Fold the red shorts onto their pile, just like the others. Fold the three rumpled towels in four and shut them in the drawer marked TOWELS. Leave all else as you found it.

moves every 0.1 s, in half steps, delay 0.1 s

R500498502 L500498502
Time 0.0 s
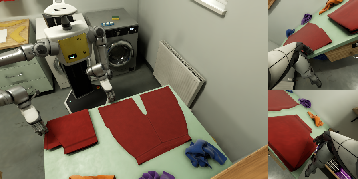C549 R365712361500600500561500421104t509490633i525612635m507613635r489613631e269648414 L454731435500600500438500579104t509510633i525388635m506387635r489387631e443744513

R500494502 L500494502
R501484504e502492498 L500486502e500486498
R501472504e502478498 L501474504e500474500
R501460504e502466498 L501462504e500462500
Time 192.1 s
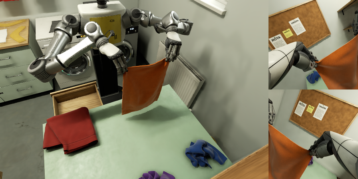C549 R490621391540588473551455427000t518549634i526557637m506553636r489551632e383633399 L551621416491588453483545587000t517457634i527445636m507447636r489449632e600627527

Rt506542475 Lt506457475
Rt506542475 Lt506457475
Rt506542475 Lt506457475
Rt506542475 Lt506457475
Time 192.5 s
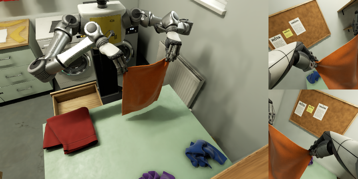C549 R490621391540588473551455427000t518549634i526557637m506553636r489551632e383633399 L551621416491588453483545587000t517457634i527445636m507447636r489449632e600627527

Rt506542475 Lt506457475
Rt506542475 Lt506457475
Rt506542475 Lt506457475
R498502502t506542475 L498502500t506457475
R498512500t506542475 L498512500t506457475
R500526498502502502500t506542475 L498526498502498500500t506457475
R501538494503504504500t506542475 L499538494504496499500t506457475
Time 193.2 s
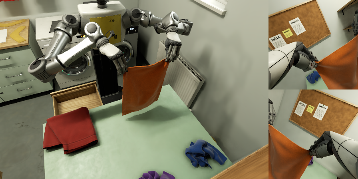C549 R490622391540588473551455427000t518549634i526557637m506553636r489551632e383634399 L551622416491588453483545587000t517457634i527445636m507447636r489449632e600628527

R502546489503504504500t506542475 L502544489504496501500t506457475
R503548485502504502500t506542475 L505546485504496501500t506457475
R507546482502504502500t506542475 L506546480504496501500t506457475
R510540476505502503500t506542475 L508540476504498499500t506458475
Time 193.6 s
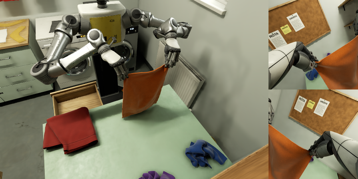C549 R491630389538589474550457425000t518549634i526557637m506553636r489551632e383639401 L551630414492589455481543588000t517457634i527445636m507447636r489449632e599633525

R512538469505500503500t506542475 L512536469504500499500t506458475
R515534460503500504500t506542475 L515534460504500501500t506457475
R518532456502500502500t506542475e504508501 L518532456504500501500t506457476
R519530451504500501500t506541475 L519530451504500501500t506458476
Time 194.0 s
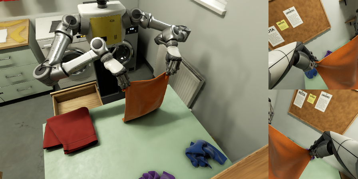C549 R494639383536590477550460423000t518549634i526557637m506553636r489551632e384643402 L554639408492590458480540589000t517457634i527445636m507447636r489449632e597638521

R519530451504500501500t506541475 L519530451504500501500t506458475
R519528451502500502500t506541475 L517530452504500501500t506458475
R517530454502500502500t506541475 L517530454504498499500t506457476
R516532458502500502500t506541475 L518532458504498499500t506457476
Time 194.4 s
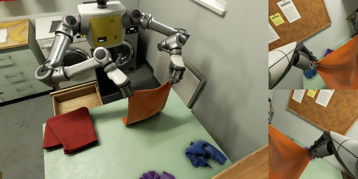C549 R499647371534592480551464422000t518550634i526557637m506553636r489551632e386645402 L559647397490592462480536591000t517457634i527445636m507447636r489449632e595641515

R515536460502500502500t506541475 L517534460t506458476
R515536462502500502500t506541475 L515536462502500500500t506458475
R515536462t506541475i492472486 L513538463t506457475m498514492
R515538462500500500500t506541475 L515536462502500500500t506457475
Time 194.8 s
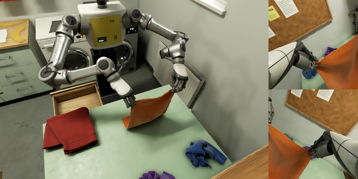C549 R502653363532593482551467421000t518550634i526558637m506553636r489551632e389647402 L562653389491593464479533592000t517456634i527445636m507447636r489449632e592644509

R513540463500500500500t506541475 L515538464t506457476e484512471
R513538463502500502500t506541475 L513538465500500502500t506457476e484510472
R513538465t506541475 L513538465500498502500t506457476
R514538467t506541475 L513540465502498500500t506457475
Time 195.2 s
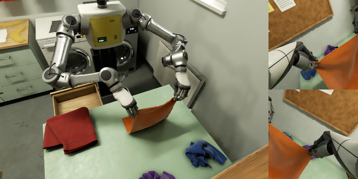C549 R506663354531594484552469420000t518550634i527558637m506553636r489551632e393649403 L566663379490594466479531593000t517456635i527445636m506446636r489449632e589646504

R513542465500502500500t506541475 L513540465502500500500t506457475
R513540465502502502500t506541475e527502501 L514540467502500500500t506457475
R512540467t506541475 L514540467t506457475
R512540467t506541475 L512542467502500500500t506457475
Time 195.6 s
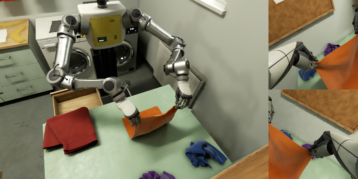C549 R509672346530594485552471420000t518550634i527558637m506553636r489551632e398651403 L569672372489594468479529593000t517456635i527445636m506446636r489449632e585649498

R512544467502500500500t506541475 L512542467t506457475
R512544467502500502500t506541475 L512542467502498500500t506457475
R512542469t506541475 L514542469502498500500t506457475
R513538471500500502500t506541475 L511540471t506457475
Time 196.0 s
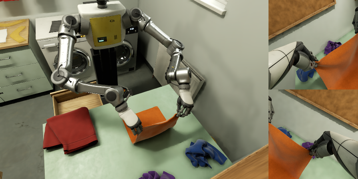C549 R512682339529595487552473419000t518550634i527558637m506553636r489551632e403653404 L572681364489595470479527594000t517456635i527445636m506446636r489449632e581651492

R510534476t506541475 L510536476500500500500t506457475
R506526480500502500500t506541475 L507528482t506457475
R504518489t506541475 L504518489t506457475
Rt506541475 Lt506457475
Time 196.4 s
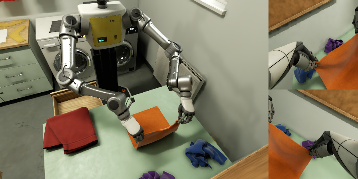C549 R514689333528595488553474419000t518550634i527558637m506553636r489551632e409654405 L575690359489595471479526594000t517456635i527445636m506446636r489449632e577653487

R498500502500500500500t506541475 L496498501500500500500t506457475
Rt506541475 Lt506457475
Rt506541475 Lt506457475
Rt506541475 Lt506457475
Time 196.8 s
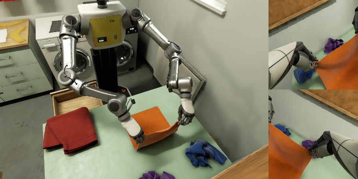C549 R515691333528595488552474419000t518550634i527558637m506553636r489551632e410654406 L575691358489595471479526594000t517456635i527445636m506446636r489449632e576653486

Rt506541475 Lt506457475
Rt506541475 Lt506457475
Rt506541475 Lt506457475
Rt506541475 Lt506457475
